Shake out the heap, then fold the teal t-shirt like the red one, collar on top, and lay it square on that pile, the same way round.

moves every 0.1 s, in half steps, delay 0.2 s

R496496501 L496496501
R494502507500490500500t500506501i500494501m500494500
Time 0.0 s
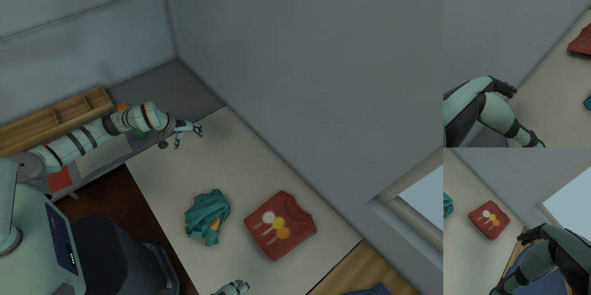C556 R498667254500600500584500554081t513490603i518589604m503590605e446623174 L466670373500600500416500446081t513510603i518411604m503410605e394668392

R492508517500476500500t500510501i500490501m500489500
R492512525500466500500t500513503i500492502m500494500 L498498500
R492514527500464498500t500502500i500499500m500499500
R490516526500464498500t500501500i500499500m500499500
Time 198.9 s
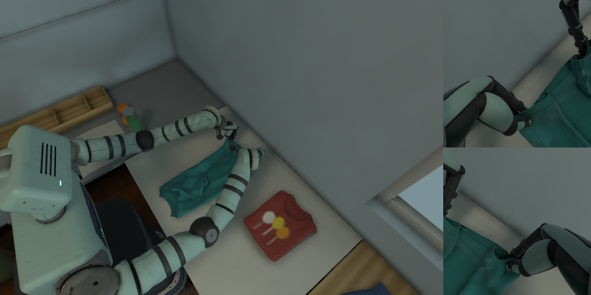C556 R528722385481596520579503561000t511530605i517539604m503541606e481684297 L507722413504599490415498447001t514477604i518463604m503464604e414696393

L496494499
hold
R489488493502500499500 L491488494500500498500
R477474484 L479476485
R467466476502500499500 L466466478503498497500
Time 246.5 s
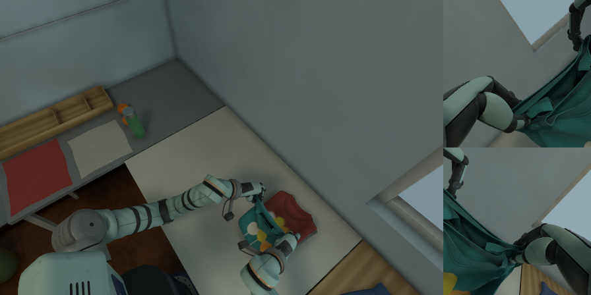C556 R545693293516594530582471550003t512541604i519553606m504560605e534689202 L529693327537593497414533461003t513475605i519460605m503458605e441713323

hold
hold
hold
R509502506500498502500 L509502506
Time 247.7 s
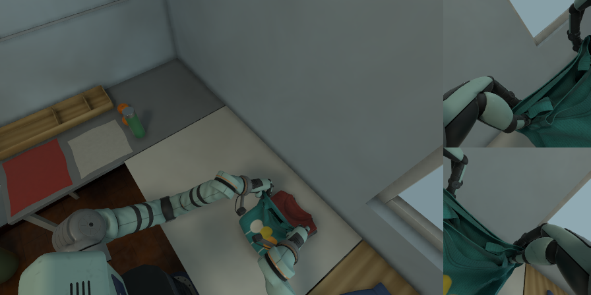C556 R555697300513595529581473553003t512541604i519553606m504560605e534687204 L537698333534594497414529458003t513475605i519461605m503458605e445710325

R523508516500498502500 L520508513500498502500
R523510514 L518510512500498502500
R521512513500498500500 L518512512500496502500
R520516513500496500500 L516514512
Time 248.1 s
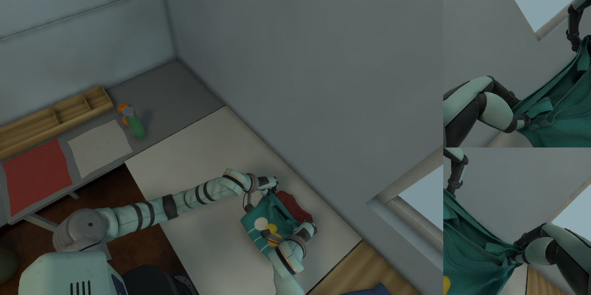C556 R561700303511595529580474554003t512541604i519553606m504560605e534687206 L542701336532595496414527456003t513475605i519461605m503458605e447707325

R520518513 L514518510500498502500
R518520510500498502500 L514520510
R518520510 L514518510498498501500
R518518512500498500500 L514518510
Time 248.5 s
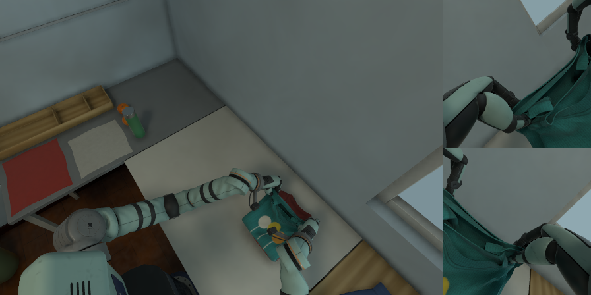C556 R565704306510595528579475556003t512541604i519553606m504560605e534686208 L546705338530595496415526455003t513475605i519461605m503458605e448706326

R518518512498498500500 L514518510500498502500
R518520510498498501500 L514518512500496502500
R518520510500498502500 L514520510
R516520510500498500500 L513522507500498502500
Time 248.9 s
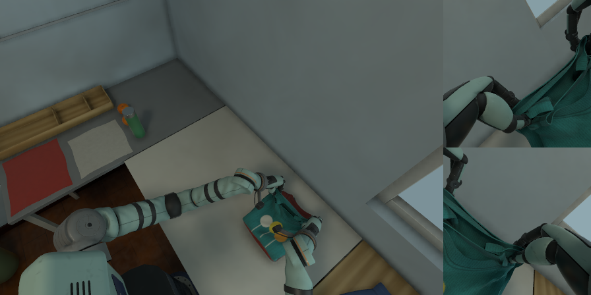C556 R570710309508596527579477558003t512541604i519553606m504560605e533686212 L550710341529596496415523453003t513475605i519461605m503458605e450704326

R514522510500498500500 L510522509500498502500
R514524510500498502500 L510522509500498502500
R512524509 L509522506
R510524509500498500500 L509524506498498500500
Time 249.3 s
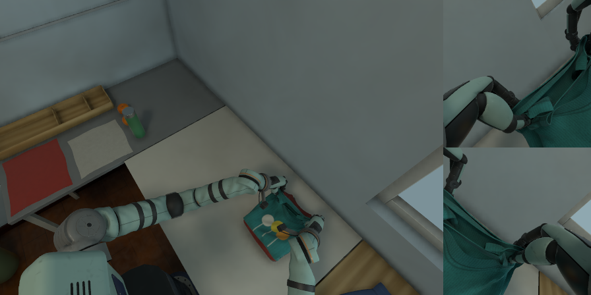C556 R574716312506596527578478559003t512541604i519553606m504560605e532686215 L553716344527596496415522451003t513475605i519461605m503458605e451703325

R511522507 L507524506
R508512502 L504512501500498500500
hold
R496498499500500500500
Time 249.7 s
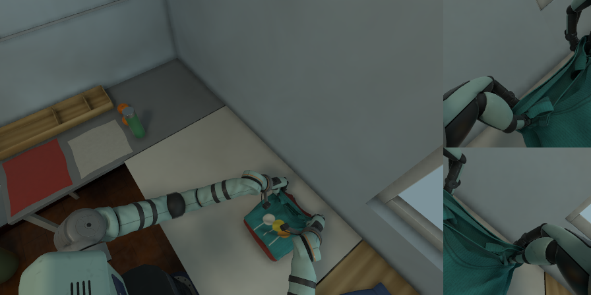C556 R576721314506596527577479560003t512541604i519553606m504560605e531687217 L555721345527596495416521450003t513475605i519461605m503458605e452703325

hold
hold
R499496498 L498498500
hold
R499494496
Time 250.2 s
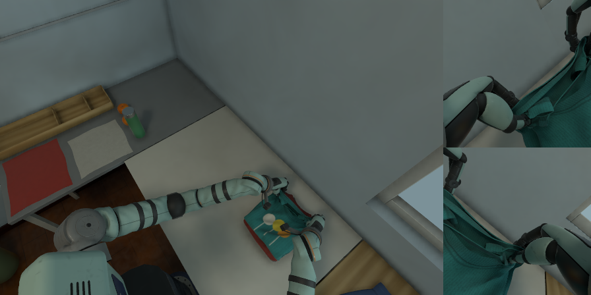C556 R576721314506596527577479560003t512541604i519553606m504560605e530687218 L555721345527596495416521450003t513475605i519461605m503458605e452703325

hold
hold
hold
R501504502 L501504502
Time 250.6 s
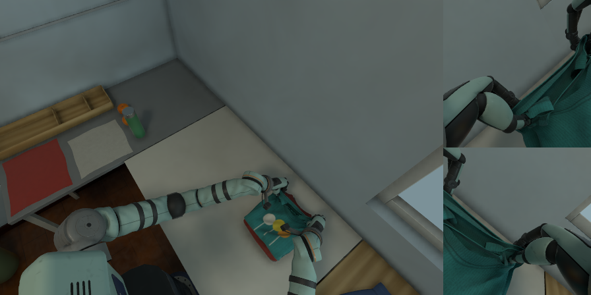C556 R577721314506596527577479560003t512541604i519553606m504560605e530687217 L555721345527596495416521450003t513475605i519461605m503458605e452703325

R505510503 L507510504
R507512504 L509512504
R509512504 L507512504
R507512504 L507512504
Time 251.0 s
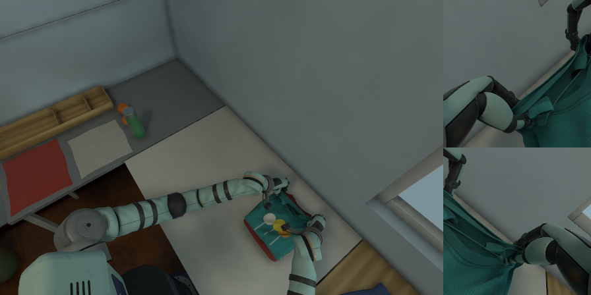C556 R578723314506596527577479560003t512541604i519553606m504560605e530687219 L556724346527596495416521450003t513475605i519461605m503458605e453702325

R505514503 L507514506
R505514503 L505516505
R506512501 L505514503500502500500
R502506500
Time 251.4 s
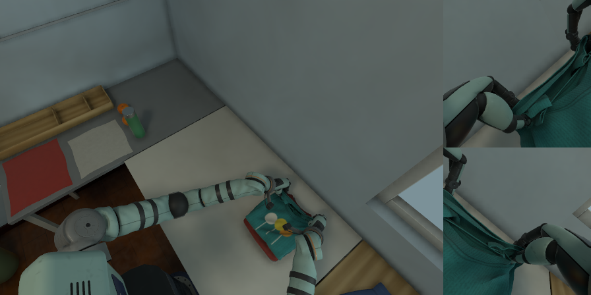C556 R580727316506596526577479560003t512541604i519554606m504560605e529687221 L558727347527596495416521450003t513475605i519461605m503458605e454700325

hold
L498502500t501487496i498508496m501504498
Lt501485496i498509496
Lt501484495i498510495m501505498
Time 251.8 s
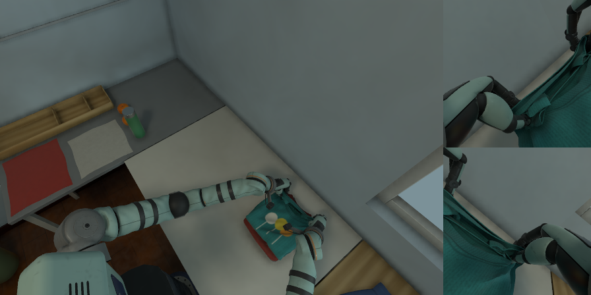C556 R580728316506596527577479560003t512541604i519554606m504560605e528686223 L559729347527596495416521450003t513475605i519460605m503458605e455699325

Lt501482495i497511495
Lt501481494i497512494m500506497
hold
hold
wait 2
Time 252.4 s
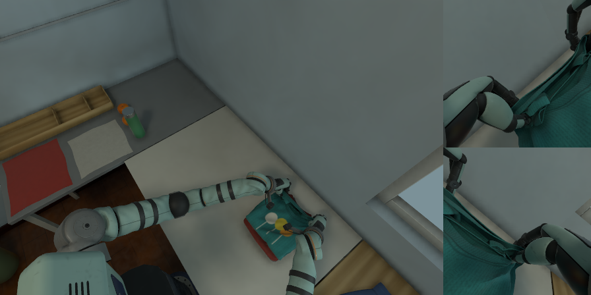C556 R580728316506596527577479560003t512541604i519554606m504560605e528686223 L559729347527596495416521450003t513474605i518460605m504458605e455699325

hold
R502498500500500498500t502515494i498486496 L501500502502500499500t501482494i499512495m500505497
R504498501t501503498i499494497m499499499 L503498503503500497500t501491497i500501499m500497499
R504496501503502497500t501484501i499505499m499503500 L505498503503500497500t500505499i501485501m500484500
R503496503503502495500t501477500i500511499m500506500 L505498503503500497500t500512499i501476500m500480500
R504496501503500495500t501475500i499513500 L503496503501500494500t499515500i500477499m500484500
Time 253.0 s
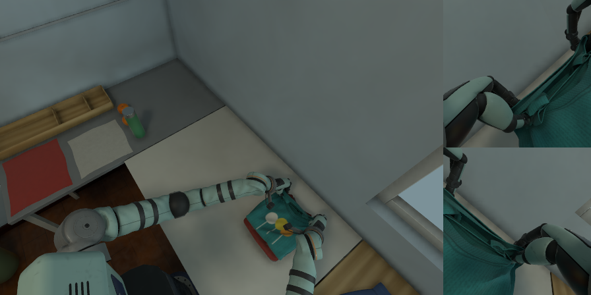C556 R581728316507596527577478559005t512540605i518554606m504560605e528686224 L560729348528596496416522451004t513474605i517458605m504456605e455699325

R502494500503500497500t500475498i500508500 L503494503501502494500t499514500i500486499m500489500
R502494500503500497500t500479498 L503496503503502497500t499512500i500495500
R501496502503500497500t499483498 L501496502503500497500t499510500
R501498502503502497500 L502496500503500497500i500501500
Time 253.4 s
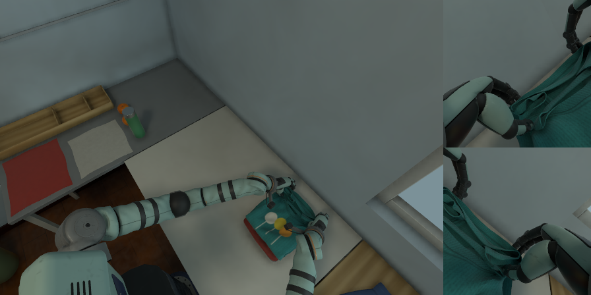C556 R583728317510595529577474558037t514516604i518566605m504566605e528686224 L562728349531595497416526452037t513485604i518434605m504436605e456698325

R500496500503502497500t499492500i500499500 L503496503503500497500
R498498500t499505502i500495500m500498500 L502496500501500496500t498505501
R499498498500500498500t499500502i500499500m499500500
Rt499502501i500501500 Lt498502501
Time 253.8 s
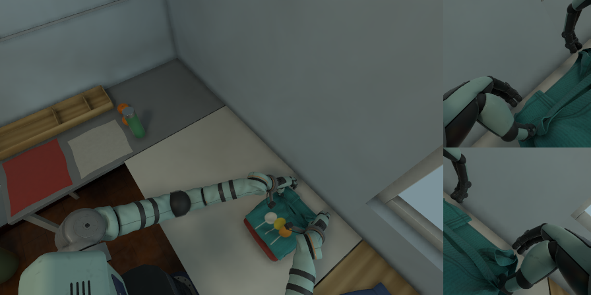C556 R584727318512594531577471557046t514507603i518565605m504566605e527686224 L563728350533594499417529452043t514490604i518435605m504435605e456698325

Rt499502500m500501500 Lt498501500
R498500500t499500500i500499500 L498500500t498501500
R498500500t499506500i500494500m500497500 Lt498500500
Rt499502500i500501500m500500501
Rt499503500 Lt498500500
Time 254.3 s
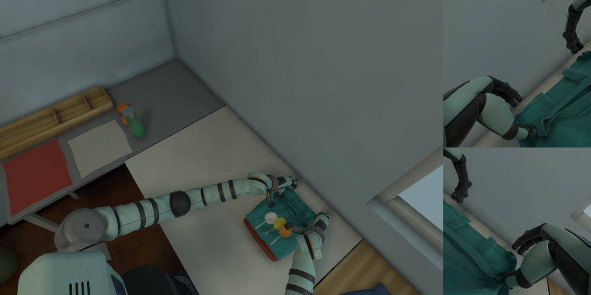C556 R584727318513594531577471557042t514510604i518565605m503566605e527686224 L563728350534594499417529452042t513490605i518435605m504435605e456698325

Rm500501500 Lt498499500
hold
R500498500502500499500t499501500 L500498500t498499500
R501498502503500497500 L503498503503500497500t498498500
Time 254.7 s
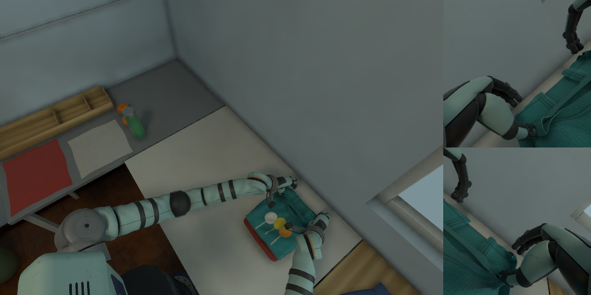C556 R584727318513594531577471557040t513513604i518565605m503565606e527686225 L563728350534594499417529452042t513489605i518435605m504435605e456698325

R503498503503500497500 L505498503503502495500
R503498503503500497500t499500500 L503498503
R504498501503500497500 L503496503503500497500
R506496501503500495500t499500501 L505496503503500495500
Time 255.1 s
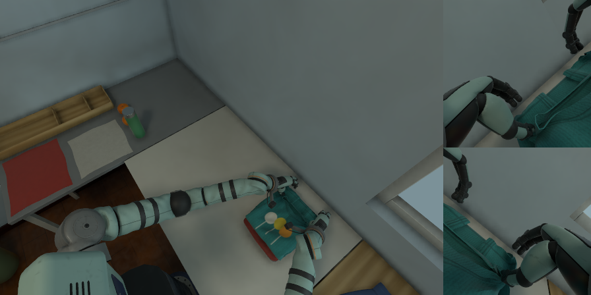C556 R585727319514594532576469557039t513514604i518566605m503565605e527686225 L564728350535594500417531453041t512488605i518435605m504434605e456697325

R505496503 L505498503503500495500t500499500
R503498503503500497500 L505496503
R502498500503500497500t499500500 L502496500501500496500
hold
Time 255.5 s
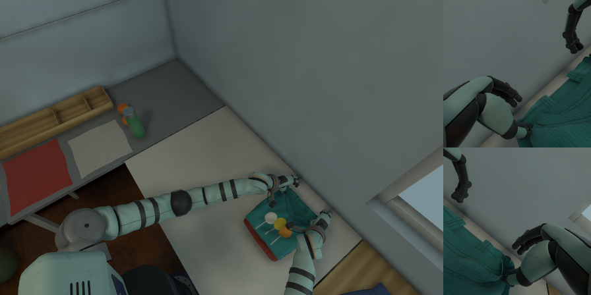C556 R586727320517592534575466556040t513513605i518566605m503565605e526686227 L566728352538592502418535454040t511487605i518435605m504434605e458696325

Lt501499500
hold
Lt501500500
hold
Rt499500499 Lt501500500
hold
Rt500500499
Rt500499500 L497496497
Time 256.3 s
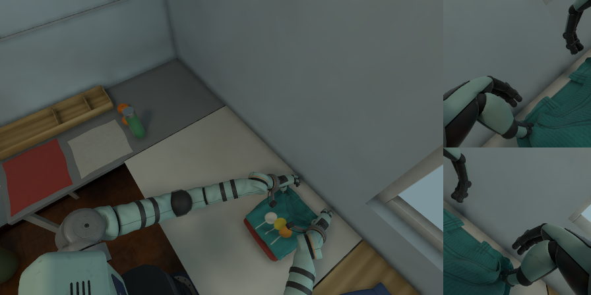C556 R587728320518592535575464556039t512514604i518566605m503565605e526686227 L566728352540592502419536454039t513486605i518435605m504434605e457696325

hold
Lt501501499
Lt500501500
hold
R497494497 L499494498
R496476493500502498500t501499500 L496478499
R497456487503502497500e518492478 L490458500502500499500
R488450481502500499500t501500500 L481450493
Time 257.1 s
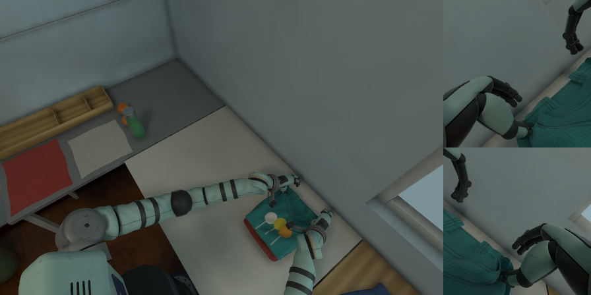C556 R587727320518592535575464556040t512513604i518566605m503565605e527686226 L566727352540592502419536454040t513487605i518435605m504434605e457696325

R475454476500500502500 L473454485500502500500
R471458475497500503500 L467456482498502501500
R469460474 L463460481497500503500
R465464473497500503500 L464464479
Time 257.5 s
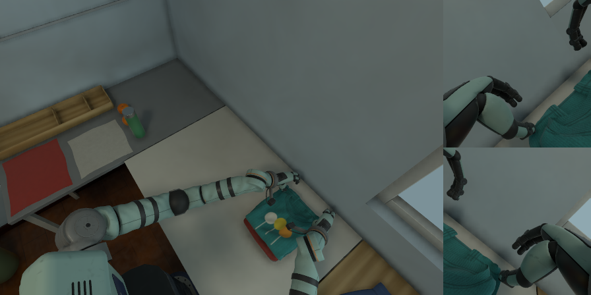C556 R584717316519592535575463555040t513513604i518566605m503565605e531686217 L562717350540592502419537455040t513487605i518435605m504434605e453700327

R461470472 L462470477499500504500e483512504
R459478472497500505500 L457478473497500505500
R458486471497500505500 L456484471497500505500
R456490471495498505500 L456490471497500505500
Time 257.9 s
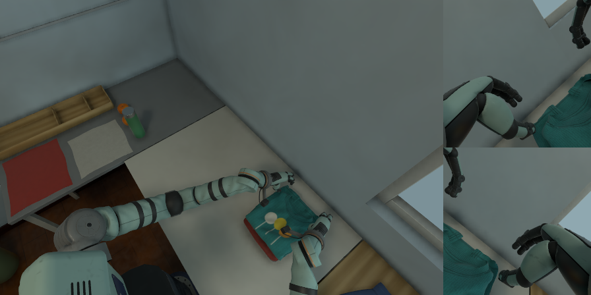C556 R577710310517593534576466555040t513513604i518566605m503565605e533688209 L554710346538593501418534454040t513487605i518435605m504434605e448705327

R454490468497498505500 L456492471496500507500
R454490468497500505500 L456492471496500507500
R456490471495500505500 L454490470497500505500
R456492471494500507500 L454490470497500505500
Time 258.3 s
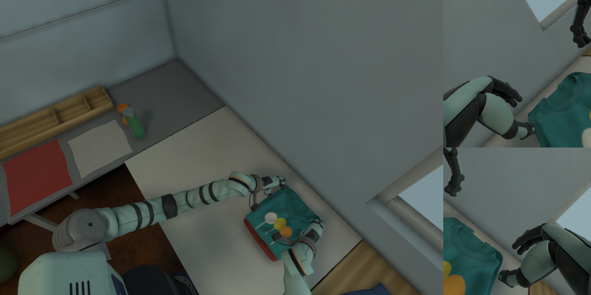C556 R567708303514594532577470556040t513513604i518566605m503565605e533691203 L544709339534594499417530453040t513487605i518435605m504434605e444710325

R456492471496500507500e503502480 L455492473497502505500
R456492471497500505500 L456492471496502507500
R454490470495500505500 L456490471496500507500
R456490471495500505500 L456490471497500505500e485510501
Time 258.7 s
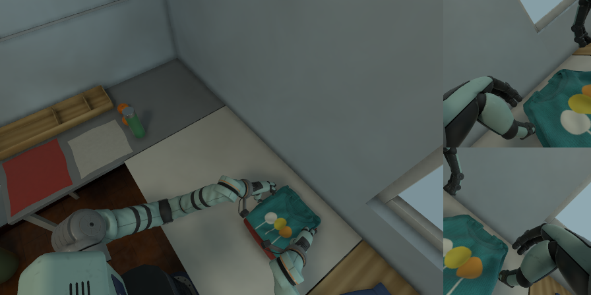C556 R557707297510595529578474557040t513513604i518566605m503565605e533692198 L534707333531595497416526453040t513487605i518435605m504434605e440715322

R458490471497500505500 L457490473497500505500e482504514
R471492483 L471494483e489500512
hold
L499498498500500502500
